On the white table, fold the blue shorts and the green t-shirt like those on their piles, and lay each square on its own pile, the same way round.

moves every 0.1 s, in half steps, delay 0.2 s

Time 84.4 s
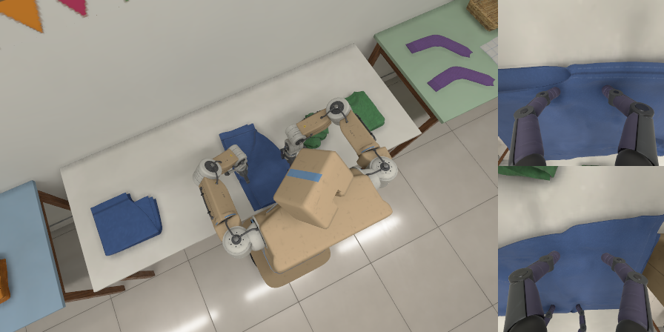C571 R541863378494600497538499407065t500458646i500540647e586762395 L486873366508600503457500590066t500542645i500459647e455766332

R474510530500494503500 Lt500500501
R475508529500496503500
R485502517
hold
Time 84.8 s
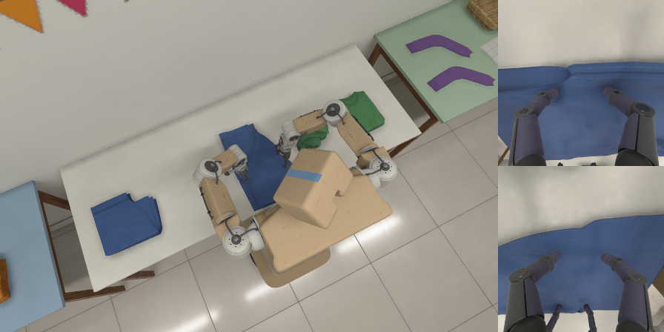C571 R534866385493600496542499409065t500458646i500540647e583764393 L486873366508600503457501590066t500542645i500459647e455766332

R501498498
R501498498
hold
R497506497
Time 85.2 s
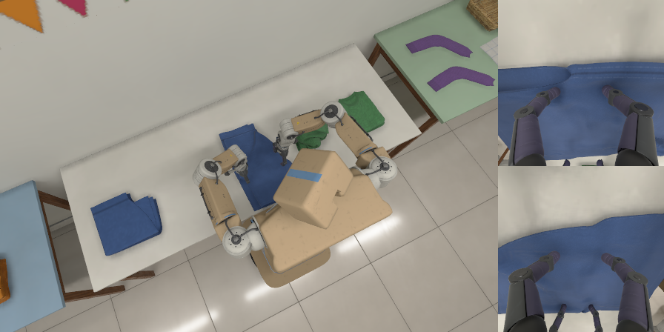C571 R532867387492600496543500410065t500458646i500540647e581764392 L486873366508600503457500590066t500542646i500459647e455766332

R495514496
R495516496
R495516496
R494516498
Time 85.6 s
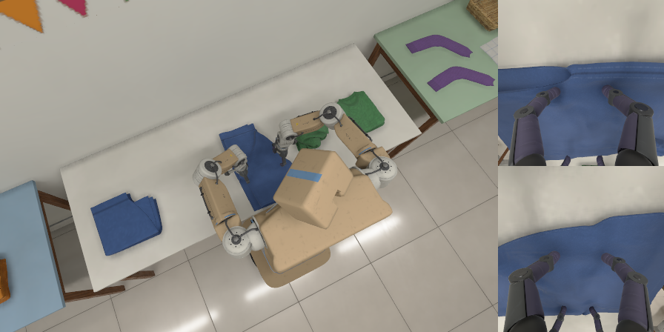C571 R531869387492600496543500410065t500458646i500541647e581766392 L486873366508600503457500590066t500542646i500459647e455766332

R496516499
R500508497
R500502497
hold
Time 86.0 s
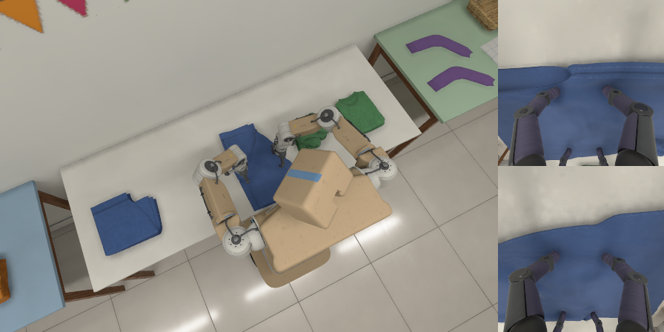C571 R530873387492600496543499410066t500458646i500541647e579769390 L486873366508600503457500590066t500542646i500459647e455766332

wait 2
L501502498
R501500498 Li500500499
R501502498t500501500
R500502497i500501500
L500502497i500501500
Ri500501500 L501504496i500501501
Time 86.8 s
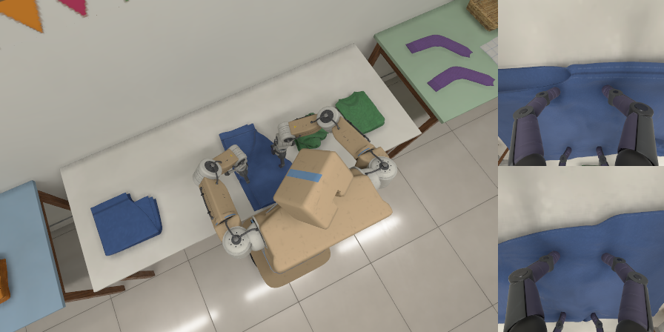C571 R530873387492600496543500410066t500459646i500541647e578769390 L486873366508600504457500590066t500541646i500459646e456766332

R503502497
hold
L501502498
R501504496
Li500501501
